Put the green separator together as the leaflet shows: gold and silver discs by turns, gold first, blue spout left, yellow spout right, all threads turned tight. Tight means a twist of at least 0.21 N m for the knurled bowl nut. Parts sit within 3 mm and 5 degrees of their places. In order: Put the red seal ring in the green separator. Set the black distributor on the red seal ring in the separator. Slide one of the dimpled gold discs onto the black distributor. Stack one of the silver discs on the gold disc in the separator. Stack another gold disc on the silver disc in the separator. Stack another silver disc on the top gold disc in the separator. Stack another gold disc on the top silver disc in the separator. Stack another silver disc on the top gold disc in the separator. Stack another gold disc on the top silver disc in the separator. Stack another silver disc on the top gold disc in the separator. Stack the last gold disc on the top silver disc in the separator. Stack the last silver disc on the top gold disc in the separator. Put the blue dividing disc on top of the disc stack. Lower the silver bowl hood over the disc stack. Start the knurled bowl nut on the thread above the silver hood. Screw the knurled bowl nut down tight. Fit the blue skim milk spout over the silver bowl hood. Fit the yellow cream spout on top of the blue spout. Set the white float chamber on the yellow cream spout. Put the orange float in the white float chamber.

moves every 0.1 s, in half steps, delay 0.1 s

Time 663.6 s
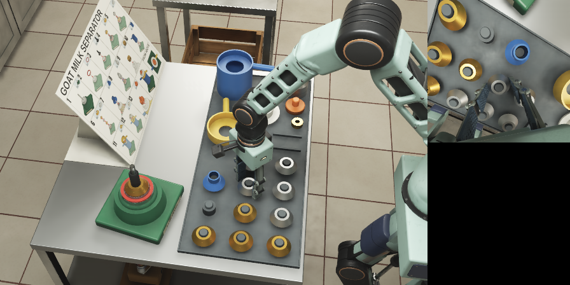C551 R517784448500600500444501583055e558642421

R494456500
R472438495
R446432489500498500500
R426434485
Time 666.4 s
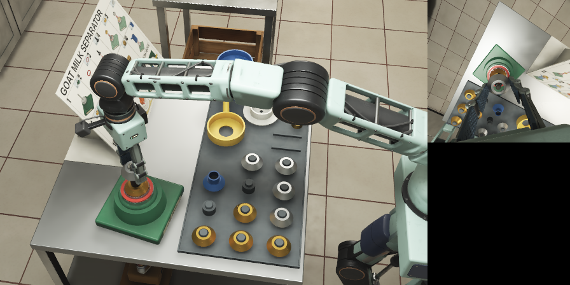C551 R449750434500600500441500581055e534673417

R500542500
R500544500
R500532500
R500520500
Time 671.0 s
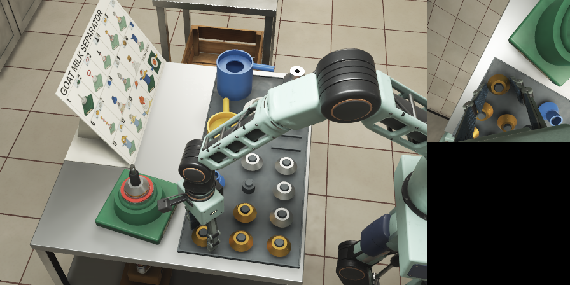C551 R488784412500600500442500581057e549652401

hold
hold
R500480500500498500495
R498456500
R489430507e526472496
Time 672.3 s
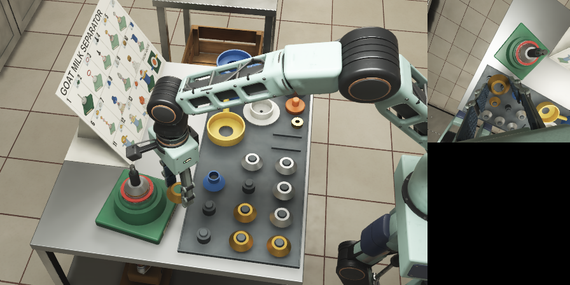C551 R474746420500600500442500581055e555645405

R419474547
R419490547
R426502541
R444508531
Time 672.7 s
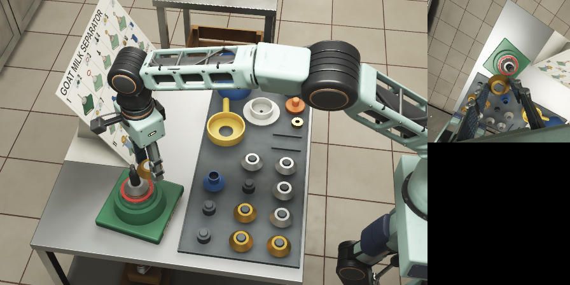C551 R457738430501600500442500581055e543659412

R466510519
R484506508
hold
hold
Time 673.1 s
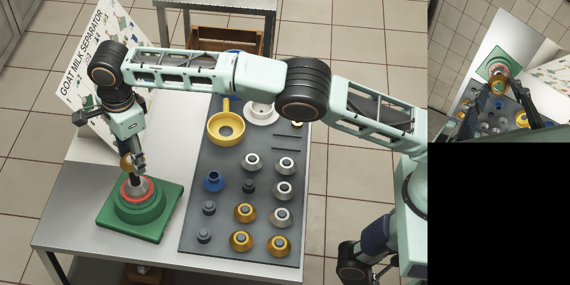C551 R449739434500600500441500581055e535671417

R500500500
hold
hold
R498518500
R498536500
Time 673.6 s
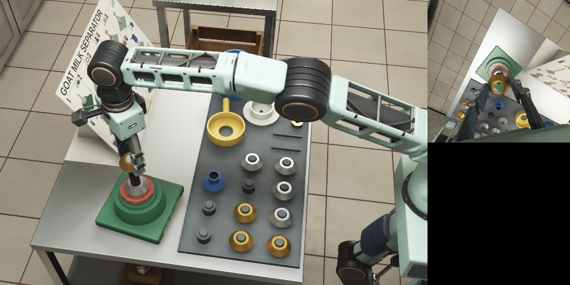C551 R449740434500600500441500581055e535671417

R498550500
R498554499
R500552500
R500544500
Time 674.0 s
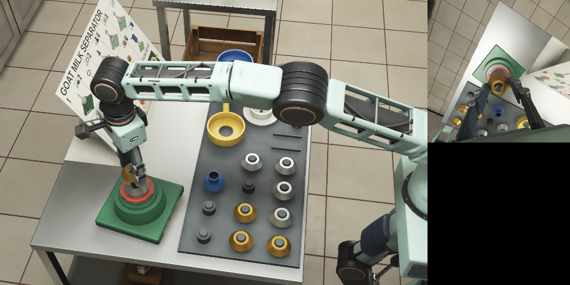C551 R448751434500600500441500581055e534673417

R500542500
R500542500
R500530500
R500518500
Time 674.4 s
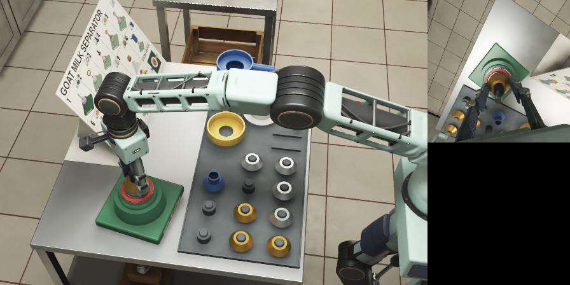C551 R448760434500600500441500581055e533675417

R500508500
hold
hold
R500500500500500498511
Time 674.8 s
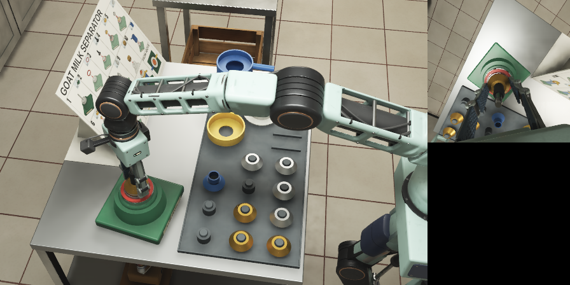C551 R448761434500600500441500581055e533675416

hold
hold
hold
hold
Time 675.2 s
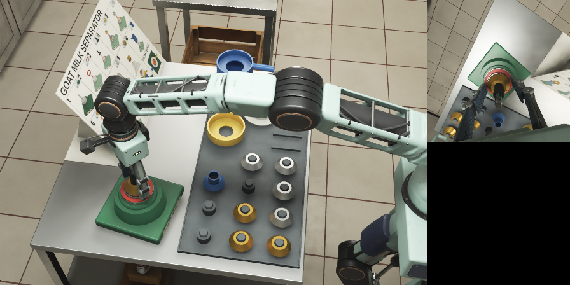C551 R448761434500600500441500581066e533676417

hold
R505486503
R514474507e513474493
R537482517500500502503e526446487
R562504526500500500503
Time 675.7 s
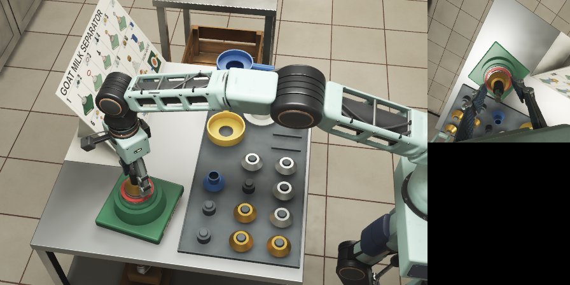C551 R450759435500600500442500581066e534673416

R581516535500500500503
R589520542
R593522541
R592524539
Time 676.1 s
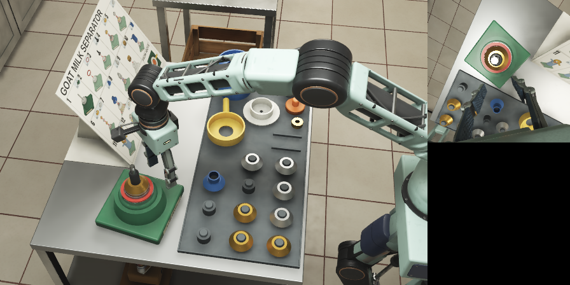C551 R466761443499600500442500581069e543658416

R593524541
R591522543
R591522541
R593524543500498498500
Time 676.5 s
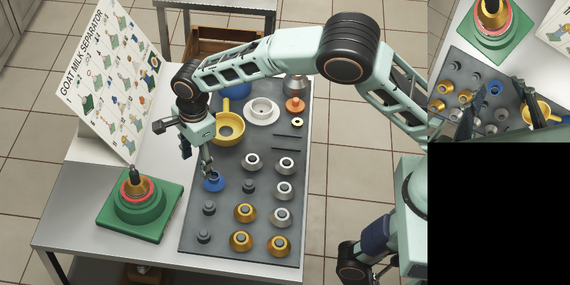C551 R486767452499600500442500581069e552648419

R591524541e527478516
R588522540e524482515
R583522537e524484521
R575520535e522488523
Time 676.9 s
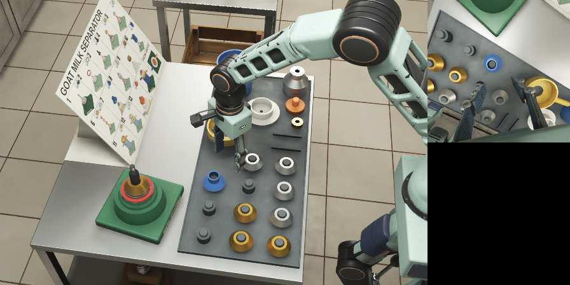C551 R507772461499600500441500581069e559642424

R556514525
R535508516
R514504507
hold
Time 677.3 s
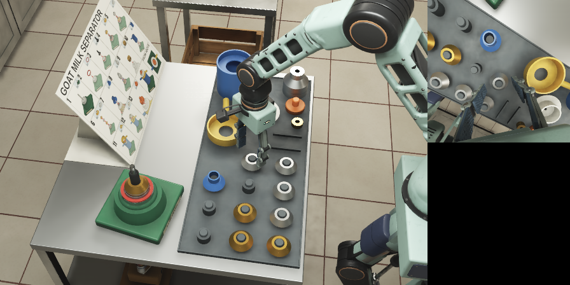C551 R519775467499600500441500581069e563640428

R500500500
hold
hold
R500512500
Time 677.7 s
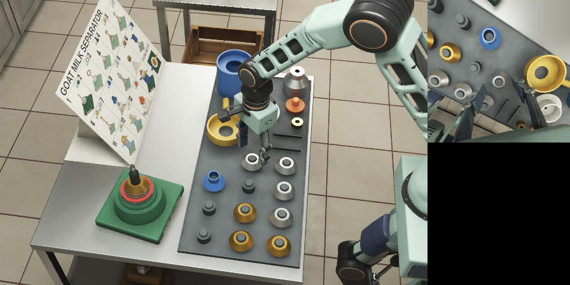C551 R520775467500600500441500581069e563640428

R500526500
R500534500
R500534500
R500524502
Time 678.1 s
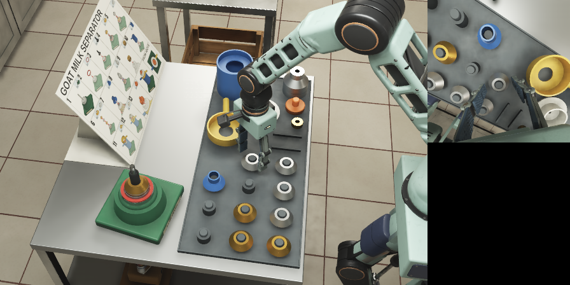C551 R520781467500600500441500581069e561642430

R500516500
R500508500
hold
hold
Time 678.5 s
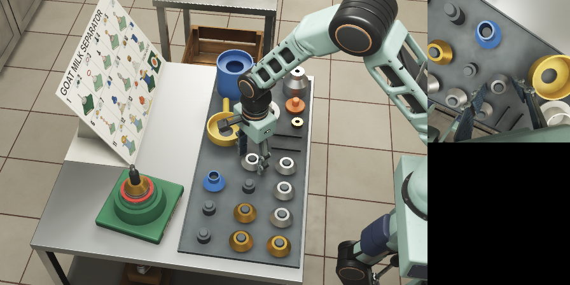C551 R520784467500600500441500581069e559644431

R500500500500500500483
hold
hold
hold
hold
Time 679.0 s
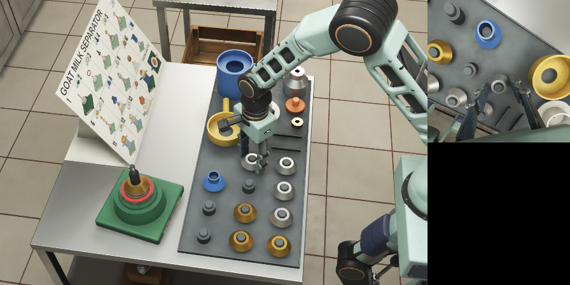C551 R520784467500600500441500581055e559644431

hold
R500480500500500500495
R495458497
R474442488
R451436477
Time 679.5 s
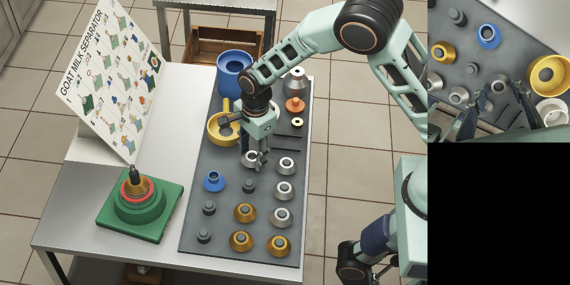C551 R519780467499600500441500581055e561642430

R433440469501500498500
R423446465
R421450464
R419450465
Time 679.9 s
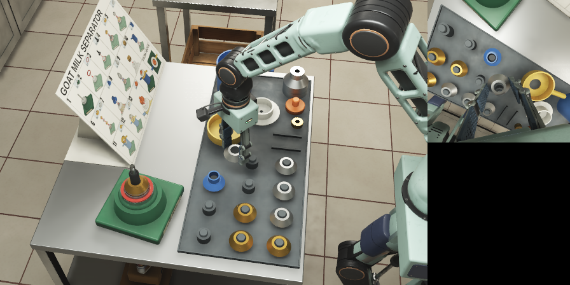C551 R506766461500600501441500581055e562640423

R421452464
R421452464e476518479
R419450465e472520480
R420450462e469524485
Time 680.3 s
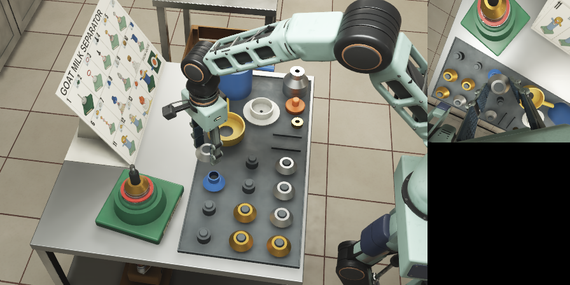C551 R488755453501600500441500581055e557643418

R420452462
R419452463499502502500
R419456463
R417464463
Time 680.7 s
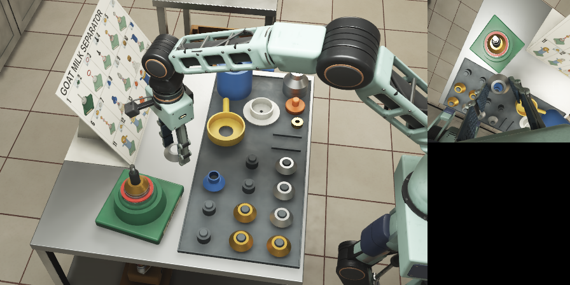C551 R471744444501600500441500581055e550650416

R419480465
R424494467
R444504475
R465506484
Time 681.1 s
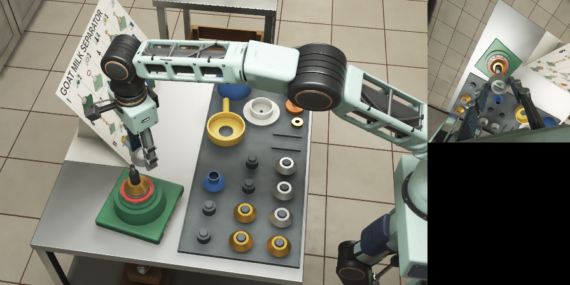C551 R454738436501600500441500581055e539665416

R484504496
hold
hold
R500500500
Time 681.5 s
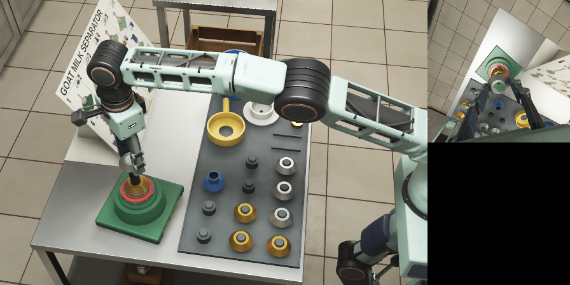C551 R449739434500600500441500581055e535671417

hold
hold
R500524500
R498546500502500500500
R498560500
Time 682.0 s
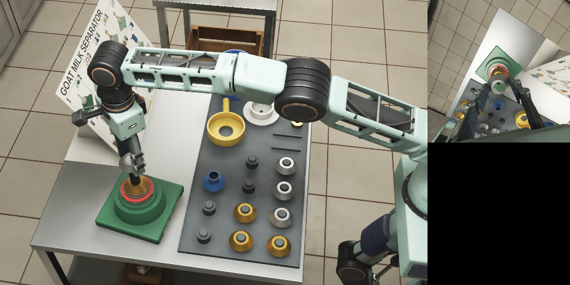C551 R449741434500600500441500581055e535671417

R500562500
R500558500
R498552499
R500540498
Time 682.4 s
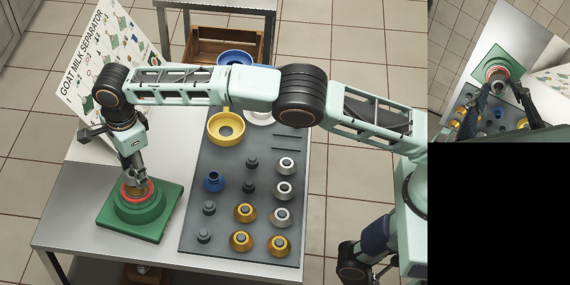C551 R449754434500600501441500581055e534674416

R500526500
R500510500
hold
hold
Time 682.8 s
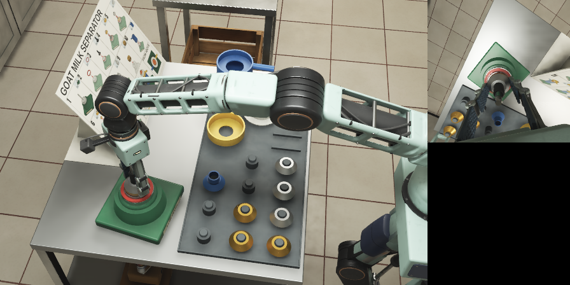C551 R449761434500600501441500581055e533675416

R500500500500500500511
hold
hold
hold
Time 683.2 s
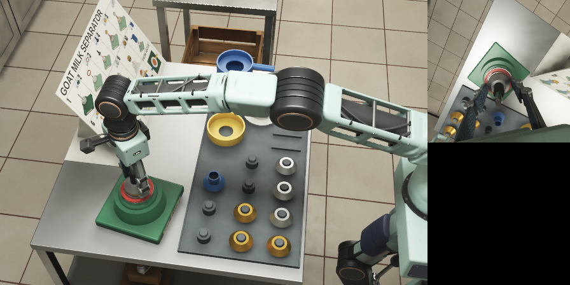C551 R449761434500600501441500581066e533675416

hold
hold
R505480503
R515464509
R541464523
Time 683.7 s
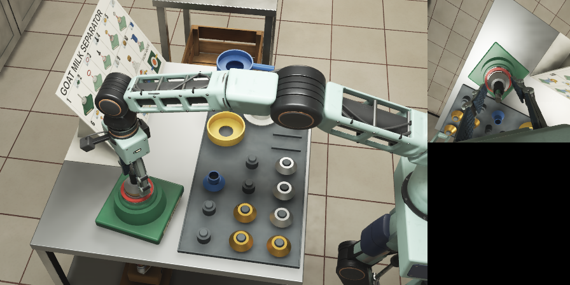C551 R449758435500600501441499581066e534674416

R568480533500500500503e544422493
R589502517e551418483
R595524493500500498500e552428479
R596536480e550438477
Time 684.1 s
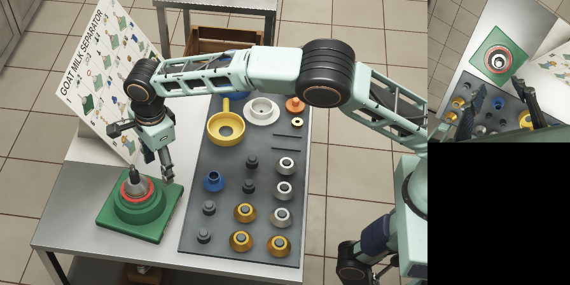C551 R465756439499600500442499581069e543658414

R596538478
R598538478
R597538476500498498500
R597538476
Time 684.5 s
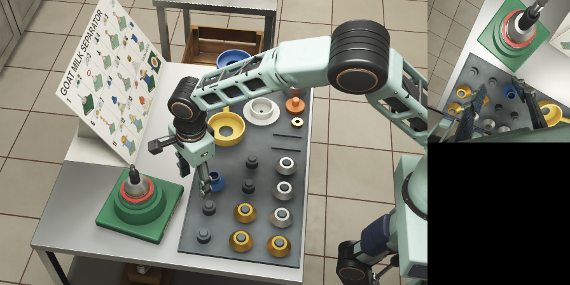C551 R486764434499600500441499581069e554646410

R595538476
R589536478
R582532480
R561522487
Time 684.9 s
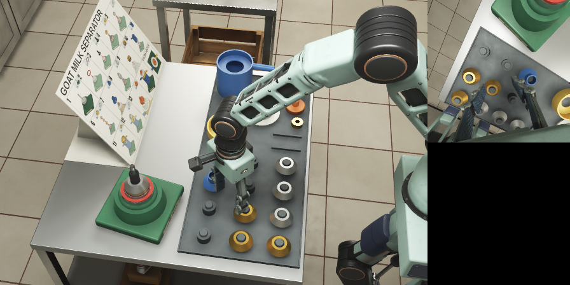C551 R506773429499600500441499581069e562639409

R535514491
R517508496
hold
hold
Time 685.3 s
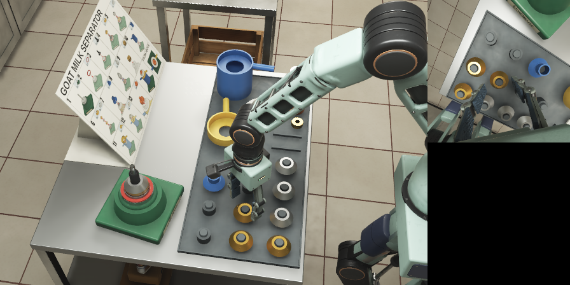C551 R514775428500600500441500581069e565637409

hold
hold
R499512502
R499526502500498500500
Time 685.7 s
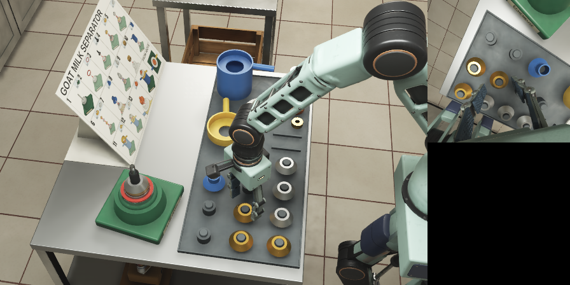C551 R513776428500600500441500581069e565637409

R499534502
R500532500e479518497
R500526500
R500516500
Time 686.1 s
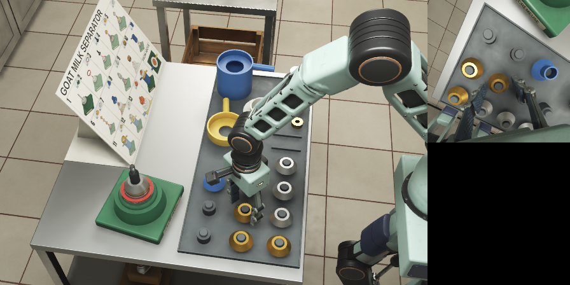C551 R513783428500600500440500580069e560640409

R500508502
R500502500
hold
R500500500500500500483
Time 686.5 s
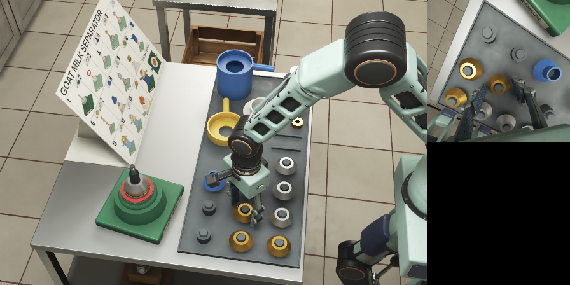C551 R513784428500600500440500580069e559642409

hold
hold
hold
hold
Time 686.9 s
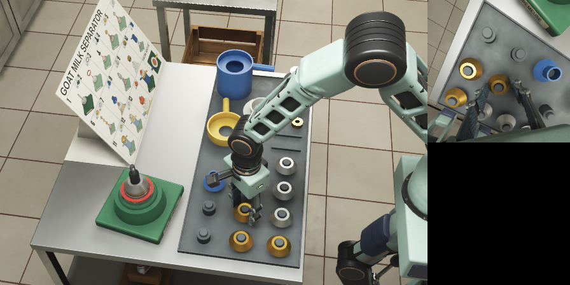C551 R513784428500600500440500580055e559642409

hold
R500480500500500500495
R496458499
R476440502
R450430504
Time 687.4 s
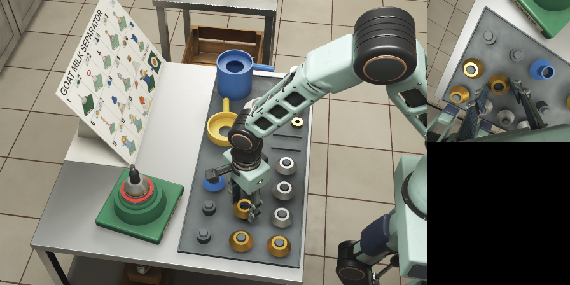C551 R512778428500600500440500580055e562639409

R432434507
R422438509500502500500
R418442508
R418442508
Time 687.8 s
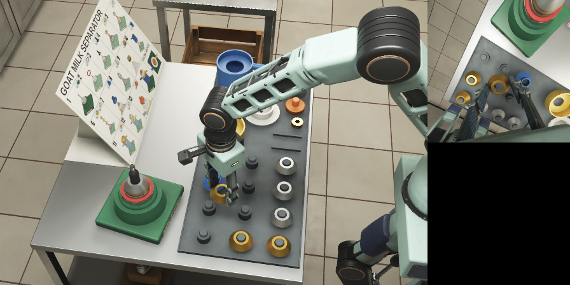C551 R497763430500600500441500581055e563638408

R418444508
R418444508
R418442508e463532499
R419444508
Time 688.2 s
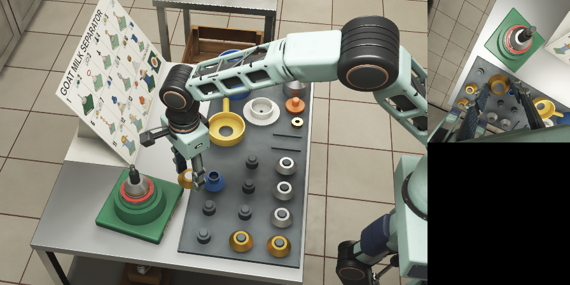C551 R479750431501600500441500581055e557643409

R415448507
R414458509500502502500
R412474510
R419492508
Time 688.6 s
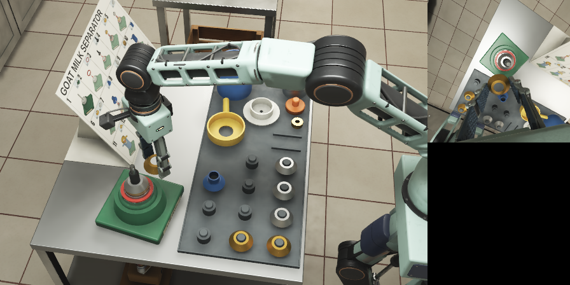C551 R460739433501600501441500581055e546654411

R440504507
R460506504
R480504501
hold
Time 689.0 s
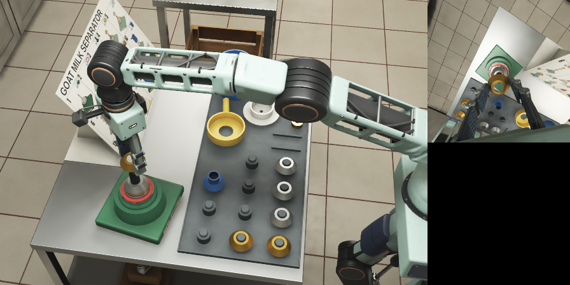C551 R449739434500600500441500581055e535671417

hold
hold
hold
R500522500
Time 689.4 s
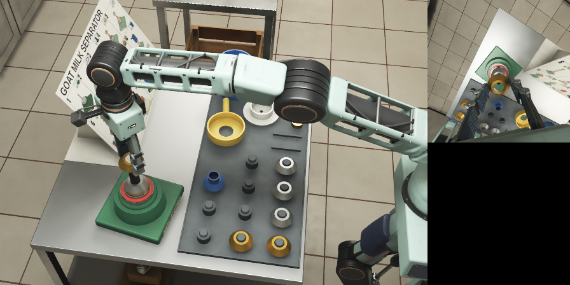C551 R449739434500600500441500581055e535672417

R500546500
R500560500
R500560500500500500500
R500556500
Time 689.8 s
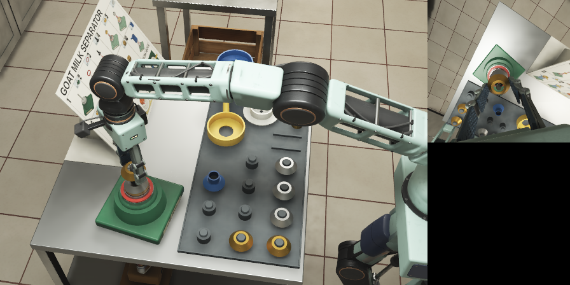C551 R449749434500600500441500581055e534672416

R498550500
R500538500
R500524500
R500510500
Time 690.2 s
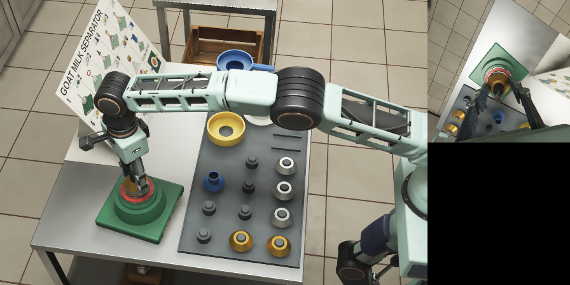C551 R449759434500600500441500581055e533675416

hold
hold
R500500500500500500511
hold
hold
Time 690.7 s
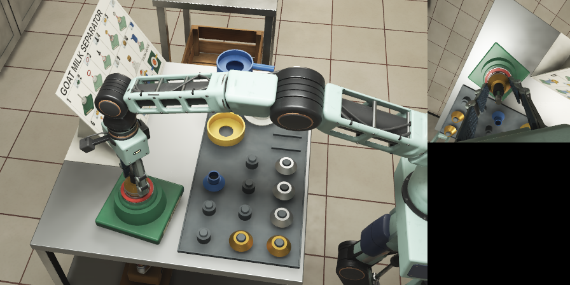C551 R449760434500600500441500581056e533675416

hold
hold
hold
R505482503
R513464509
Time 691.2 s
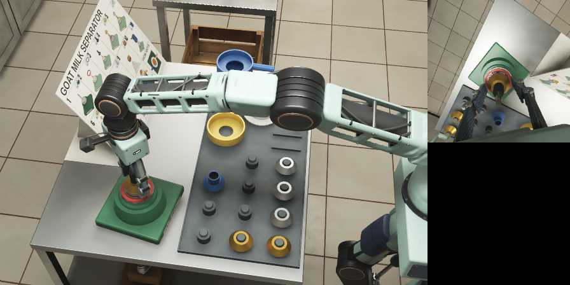C551 R449760434500600500441500581066e533675416

R541464523
R568478533500500500503
R587496518e553414483
R598514496
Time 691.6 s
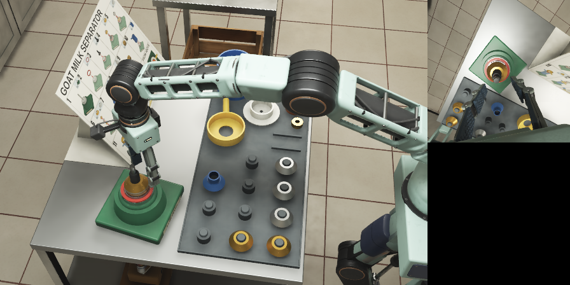C551 R457754439500600500441500581068e540663416

R600526481
R600530481
R600530481
R598530478499498496500
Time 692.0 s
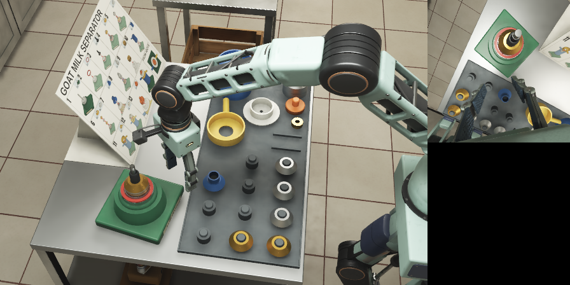C551 R478758437499600500442499581069e552647411

R596528478
R600530479
R598528478e544470487
R598528478
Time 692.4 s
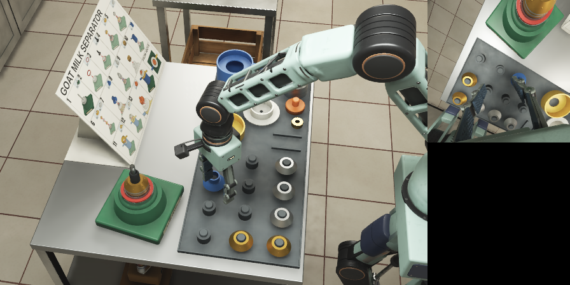C551 R500765432499600500441500581069e563638410

R596528480
R596528480
R590526480
R580524482
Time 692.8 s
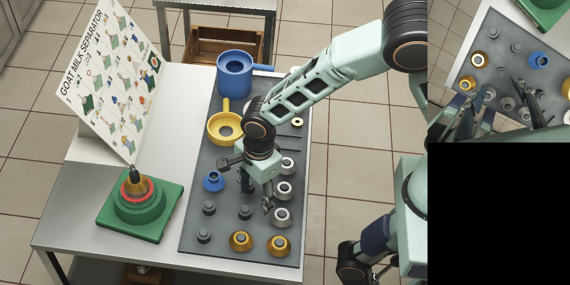C551 R521771427500600500441500581069e573632409

R561518489
R539512492500498498500
R517506496
hold
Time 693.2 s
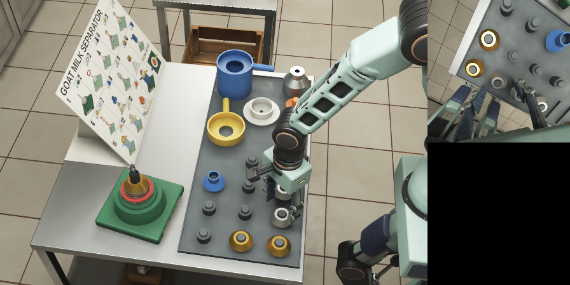C551 R535775425500600500440500580069e577630409

hold
hold
hold
R500512500
